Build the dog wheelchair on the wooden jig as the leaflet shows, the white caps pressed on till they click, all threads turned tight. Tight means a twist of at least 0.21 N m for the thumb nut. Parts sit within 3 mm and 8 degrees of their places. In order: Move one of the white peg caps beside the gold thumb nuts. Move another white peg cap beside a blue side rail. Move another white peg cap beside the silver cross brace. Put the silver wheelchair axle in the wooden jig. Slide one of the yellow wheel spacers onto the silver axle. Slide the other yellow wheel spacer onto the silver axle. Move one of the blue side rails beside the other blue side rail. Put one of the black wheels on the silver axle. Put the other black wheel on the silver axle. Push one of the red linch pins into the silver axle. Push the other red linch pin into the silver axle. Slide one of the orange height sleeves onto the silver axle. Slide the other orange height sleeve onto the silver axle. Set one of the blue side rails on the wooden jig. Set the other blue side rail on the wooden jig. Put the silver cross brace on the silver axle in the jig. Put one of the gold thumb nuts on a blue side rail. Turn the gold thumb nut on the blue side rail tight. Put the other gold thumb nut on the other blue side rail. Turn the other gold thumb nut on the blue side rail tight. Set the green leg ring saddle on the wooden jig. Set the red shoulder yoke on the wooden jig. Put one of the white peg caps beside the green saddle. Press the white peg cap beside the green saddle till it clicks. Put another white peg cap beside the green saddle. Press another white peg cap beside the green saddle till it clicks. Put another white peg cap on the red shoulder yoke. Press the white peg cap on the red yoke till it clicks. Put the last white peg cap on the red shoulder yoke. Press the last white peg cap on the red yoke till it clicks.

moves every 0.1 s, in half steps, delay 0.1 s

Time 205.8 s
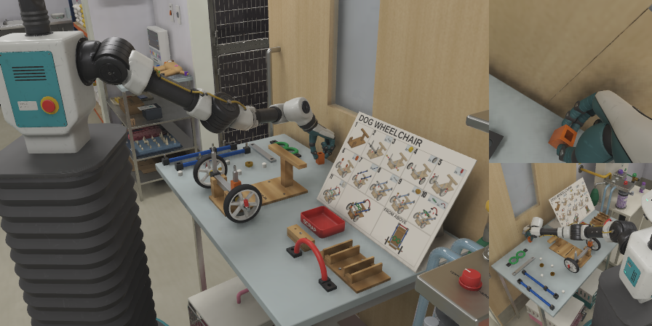C525 R562681636500600500592500538022t515526625i524563626m506562626r490541566l479539560e475616578

Rt501517496i499496498m500493497r500500497l500500498
Rt502524493i499493497m500490496
Ri498491497l501500497
R495492498m499489496r500500497l501501497
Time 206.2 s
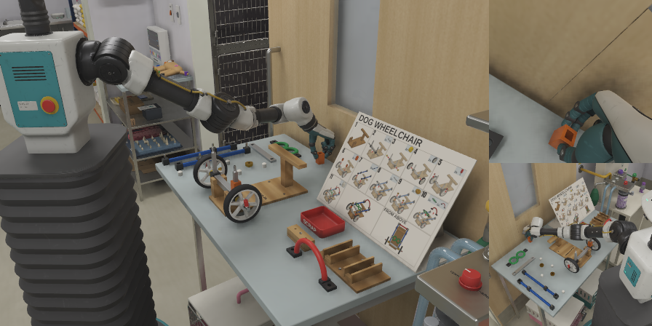C525 R562681636500600500592500539019t515528624i524563626m507562625r490541564l479539558e475616578

R495486498t502520494m499489495
R495476498r500500497l500500498
R496468497r500500497l500500498
R496470497
